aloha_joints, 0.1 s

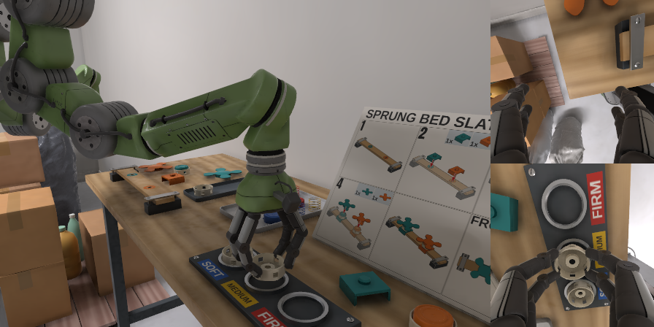R joints 69 -20 70 56 130 134 -97, 222 -571 51, 0 0 -100, -93 38 0, 38, tips 19 -27 146, 18 27 146, -18 28 146, -18 -28 146. L joints 31 -27 68 75 112 157 143, 379 378 88, 0 0 -100, -47 -88 0, 126, tips 18 74 147, 18 -74 147, -18 -74 147, -18 74 147. Torso joints 706. Base. Camera -193 -935 347, 69 68 -24, 69 -72 -3
[0.548, -0.475, 1.182, 1.318, 1.954, 2.747, 2.491, 1.00, 0.018, 0.074, 0.147, 0.018, -0.074, 0.147, -0.018, -0.074, 0.147, -0.018, 0.074, 0.147, 1.209, -0.344, 1.220, 0.971, 2.272, 2.342, -1.694, 0.30, 0.019, -0.027, 0.146, 0.018, 0.027, 0.146, -0.018, 0.028, 0.146, -0.018, -0.028, 0.146, 0.706, 0.000, 0.000, 0.000]

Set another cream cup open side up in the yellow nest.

[0.548, -0.475, 1.182, 1.318, 1.954, 2.747, 2.490, 1.00, 0.018, 0.074, 0.147, 0.018, -0.074, 0.147, -0.018, -0.074, 0.147, -0.018, 0.074, 0.147, 1.209, -0.346, 1.215, 0.975, 2.276, 2.337, -1.690, 0.19, 0.018, -0.010, 0.141, 0.019, 0.003, 0.138, -0.017, 0.004, 0.138, -0.017, -0.004, 0.138, 0.706, 0.000, 0.000, 0.000]
